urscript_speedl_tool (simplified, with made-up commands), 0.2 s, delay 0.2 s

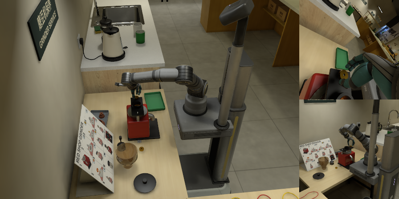R -96 1023 1333, -1 100 0, 45 0 89, 33, tips 13 16 105, 19 61 105, 5 62 105. Base. Camera 1252, -1 62 78, 100 1 0

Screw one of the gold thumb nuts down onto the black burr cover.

speedl(in_tool([0.003, -0.001, -0.001, 0.00, 0.00, -2.20]), a=5)
rq_move(150)
set_thumb([0.000, 0.000, 0.000])
set_index([0.000, 0.000, 0.000])
set_middle([0.000, 0.000, 0.000])
set_base([0.000, 0.000, 0.00])
